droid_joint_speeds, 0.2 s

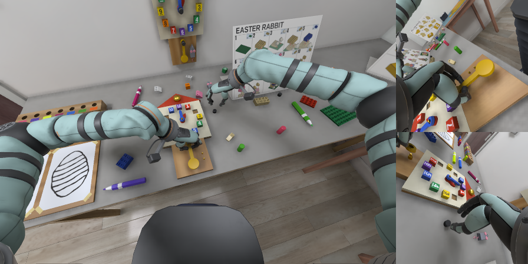R joints 87 54 -71 89 117 -59 -12, 579 -76 822, 0 0 -100, 26 97 0, 26, tips 13 20 105, 18 59 105, 3 58 105. L joints 68 53 -60 130 86 -71 33, 388 26 802, -5 -1 -100, -25 97 0, 3, tips 15 -28 91, 15 -48 92, 6 -38 53. Torso joints 144. Base. Head 0 45. Camera 207 0 1234, 49 0 -87, 0 -100 0

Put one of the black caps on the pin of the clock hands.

[0.00, 0.00, 0.00, 0.00, 0.00, 0.00, 0.00, 0.68, 0.000, 0.000, 0.000, 0.000, 0.000, 0.000, 0.000, 0.000, 0.000, -0.05, -0.03, -0.02, -0.04, -0.05, 0.05, -0.07, 0.99, 0.000, 0.000, 0.000, 0.000, 0.000, 0.000, 0.000, 0.000, 0.000, 0.000, 0.000, 0.000, 0.00, 0.00, 0.00]
